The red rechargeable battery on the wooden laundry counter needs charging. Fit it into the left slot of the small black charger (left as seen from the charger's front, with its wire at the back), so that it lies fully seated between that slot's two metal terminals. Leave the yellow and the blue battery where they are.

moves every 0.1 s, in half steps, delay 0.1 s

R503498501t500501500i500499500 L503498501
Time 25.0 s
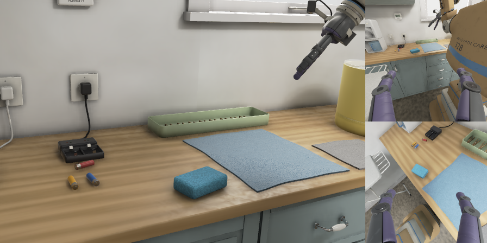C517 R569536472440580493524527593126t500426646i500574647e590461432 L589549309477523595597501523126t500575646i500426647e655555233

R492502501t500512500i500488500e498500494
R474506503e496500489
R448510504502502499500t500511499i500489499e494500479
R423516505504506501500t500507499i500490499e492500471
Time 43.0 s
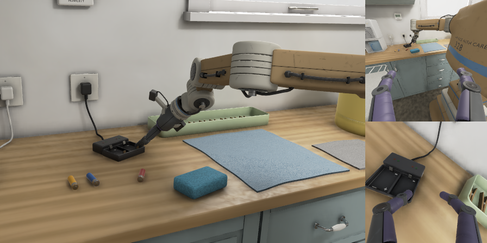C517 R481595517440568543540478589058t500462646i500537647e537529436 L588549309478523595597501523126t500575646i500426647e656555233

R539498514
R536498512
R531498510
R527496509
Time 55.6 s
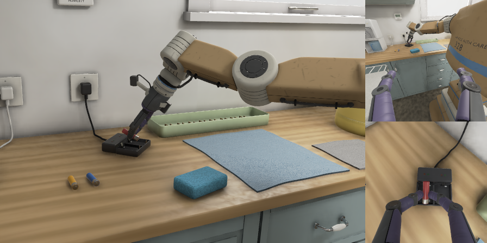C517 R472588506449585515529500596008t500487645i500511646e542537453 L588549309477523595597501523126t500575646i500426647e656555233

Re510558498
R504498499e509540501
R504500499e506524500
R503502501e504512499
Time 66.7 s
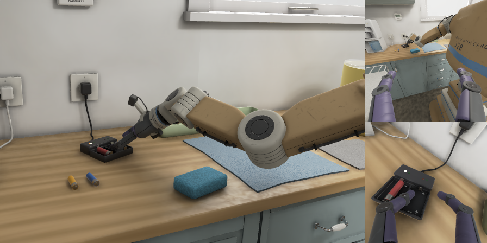C517 R462596510431557544539478589048t500467647i500532647e545564433 L588549309477523595597501523126t500575646i500426647e656555233

R467496484
R463496486
R464496488
R467494491
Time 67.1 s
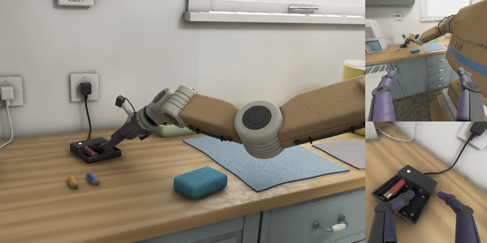C517 R454596507431557544539477589048t500467646i500532647e543559435 L588549309477523595597501523126t500575646i500426647e656555233

R471494491500500500500
R480494492t500500501
R488496496
hold
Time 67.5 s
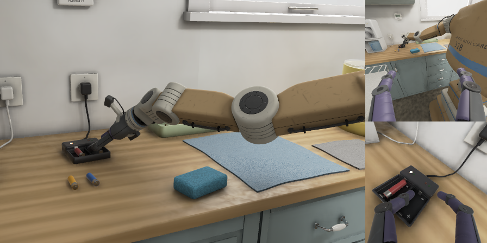C517 R448596506431557545539477589048t500467646i500532647e542554440 L588549309477523595597501523126t500575646i500426647e656555233

hold
hold
R505482496t500487500i500512500
R505468496t500482499i500514500
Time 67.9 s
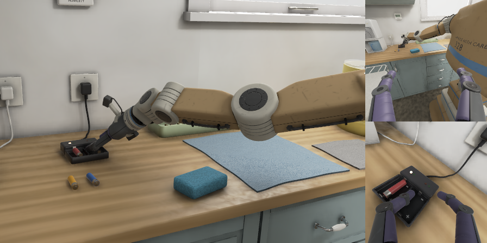C517 R447596506431557544539477589048t500467646i500532647e542552442 L588549309477523595597501523126t500575646i500426647e656555233

R511454494499500498500t500486499i500512500
R519448493497500497500t500493499
R526446489492500490500t500501500
R529452485489500483500
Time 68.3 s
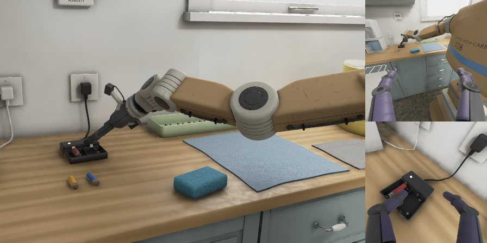C517 R449587504432559543538478590077t500451646i500545647e540551438 L588549309478523595597501523126t500575646i500426647e656555233

R529460487487500477500
R528468488485500476500
R528474488485500476500
R526474489486500478500
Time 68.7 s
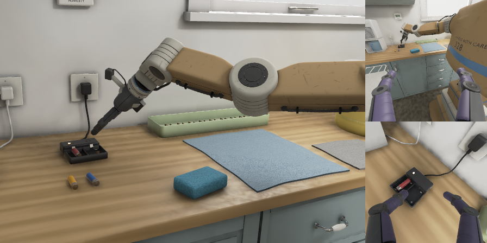C517 R454580502442573537535481592075t500453646i500545647e539540441 L588549309478523595597501523126t500575646i500426647e656555233

R528476488486500478500e520406561
R535484490484500478500e516442537
R538492488483500476500e506482511
R535490485485500476500e499502503
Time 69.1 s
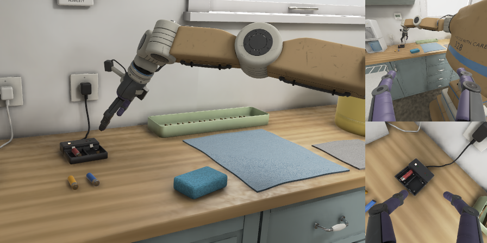C517 R459577500455584529533486593075t500453646i500545647e541523451 L589549309478523595597501523126t500575646i500426647e656555233

R532492484488500479500e500504500
R529492487490500484500e501502502
R525492487492500490500e499504498
R522494490e496508495
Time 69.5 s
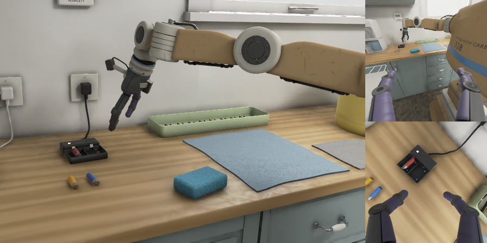C517 R465576497467592522531489594075t500453646i500545647e542523452 L588549309478523595597501523126t500575646i500426647e656555233

R514494491e495508493
hold
R506496498
hold
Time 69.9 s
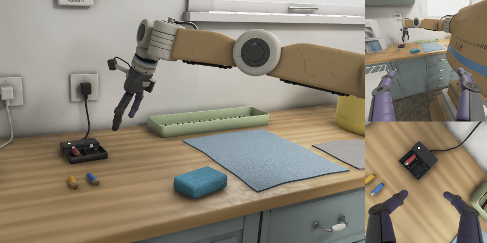C517 R467576496468592521531490594075t500453646i500545647e541524451 L588549309477523595597501523126t500575646i500426647e656555233

hold
hold
R506496498
R508496497
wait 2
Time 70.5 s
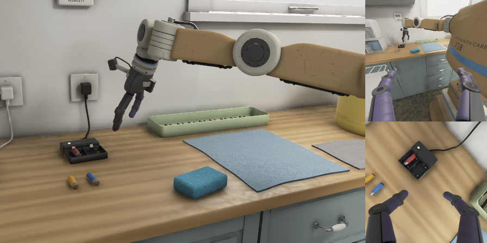C517 R467576496468593521531490594075t500453646i500545647e541524451 L588549309478523595597501523126t500575646i500426647e656555233

hold
hold
hold
hold
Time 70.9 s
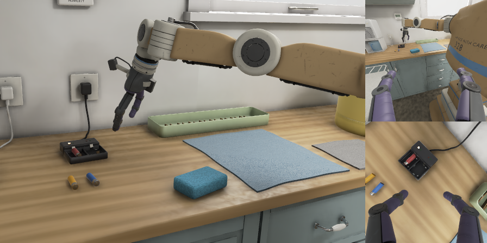C517 R467576496468593521531490594075t500453646i500545647e541524451 L588549309478523595597501523126t500575646i500426647e656555233

hold
hold
hold
hold
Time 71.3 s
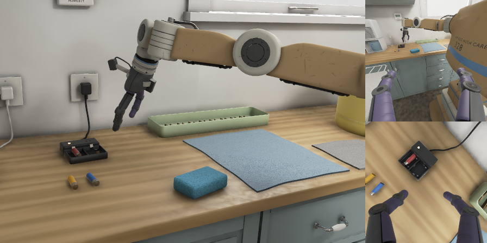C517 R467576496468593521531490594075t500453646i500545647e541524451 L588549309478523595597501523126t500575646i500426647e656555233

done
